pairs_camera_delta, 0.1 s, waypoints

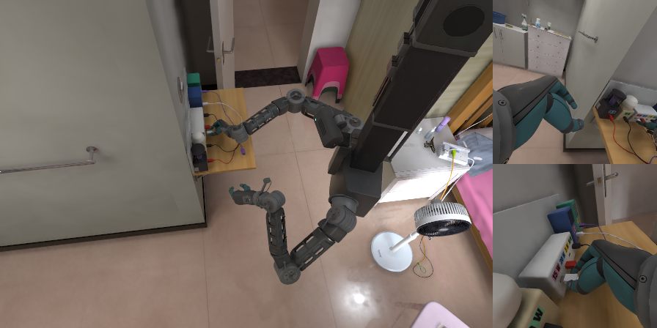R -192 -177 1836, -75 36 55, -3 -86 51, 6, tips 16 32 125, 16 62 126, 7 44 66, -10 42 59. L -40 103 1495, -25 -32 92, 95 -27 16, 14, tips 16 -26 125, 15 -68 125, 6 -44 74, -10 -40 66. Base. Camera 2357, 1 -50 -87

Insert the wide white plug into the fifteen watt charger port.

R: position x=-1 y=+1 z=+2 rotation rx=+0.7 ry=+0.4 rz=+0.2 grip=-6 thumb thumb_x=+0 thumb_y=+6 thumb_z=-1 index index_x=+1 index_y=-6 index_z=-1 middle middle_x=+0 middle_y=+0 middle_z=-1 ring ring_x=+0 ring_y=+0 ring_z=+0 | L: position x=+1 y=+0 z=+0 rotation rx=+0.0 ry=-0.3 rz=-0.5 grip=+1 thumb thumb_x=+0 thumb_y=+0 thumb_z=+0 index index_x=+0 index_y=+0 index_z=+1 middle middle_x=+0 middle_y=+0 middle_z=-1 ring ring_x=+0 ring_y=+0 ring_z=-1 | base forward=+0 left=+0 turn_left=+0.0
